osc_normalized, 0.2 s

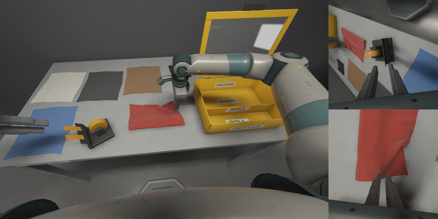R 530 -112 912, 0 0 -100, 100 -1 0, 13. L 394 428 1032, 29 -55 -79, -37 70 -62, 29. Base. Head -6 54. Camera 126 -5 1459, 58 -6 -81, -10 -100 0

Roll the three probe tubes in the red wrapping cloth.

[0.155, 0.055, -0.037, -0.004, 0.004, 0.000, 0.84, 0.009, -0.086, 0.025, 0.020, 0.056, 0.037, 0.55, 0.000, 0.000, 0.000, 0.000, 0.000]
